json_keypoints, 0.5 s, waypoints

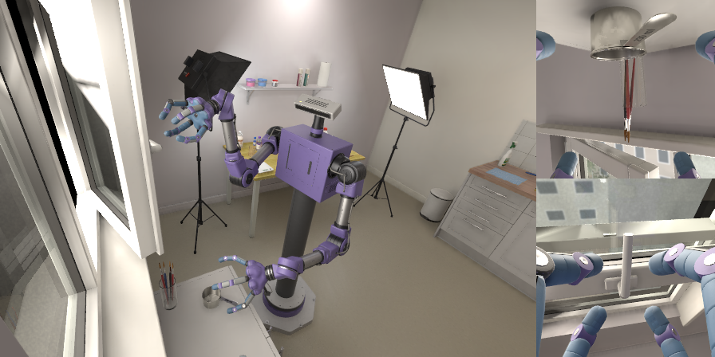R 740 -110 737, 96 22 -19, -29 67 -68, 70, tips 0 -45 179, 45 0 179, 0 45 179, -45 0 179. L 684 163 129, 68 -59 -43, 29 76 -58, 181, tips 0 101 179, 101 0 179, 0 -100 179, -100 0 179. Camera 1110 734 1065, -63 -60 -50, -73 68 11
{"right": {"points": [625.7, -136.5, 760.3, 753.5, -139.7, 768.0, 727.1, -79.5, 706.7], "thumb": [0.0, -44.8, 178.8], "index": [45.2, 0.2, 178.6], "middle": [-0.2, 44.7, 178.8], "ring": [-44.6, 0.0, 178.7]}, "left": {"points": [602.2, 234.2, 179.8, 713.5, 239.2, 69.8, 654.8, 86.9, 187.4], "thumb": [0.0, 100.5, 179.2], "index": [100.6, 0.0, 179.1], "middle": [0.0, -100.3, 179.1], "ring": [-100.3, 0.0, 179.1]}}

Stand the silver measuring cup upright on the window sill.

{"right": {"points": [625.6, -136.6, 760.2, 753.5, -139.5, 768.0, 727.0, -79.2, 706.7], "thumb": [0.0, -44.9, 178.7], "index": [45.0, 0.2, 178.5], "middle": [-0.2, 44.1, 178.8], "ring": [-45.6, 0.1, 179.3]}, "left": {"points": [614.3, 227.1, 165.8, 718.3, 226.6, 48.6, 665.8, 79.4, 175.7], "thumb": [0.0, 100.4, 179.3], "index": [100.9, 0.0, 179.0], "middle": [0.0, -100.6, 179.0], "ring": [-100.6, 0.0, 179.0]}}
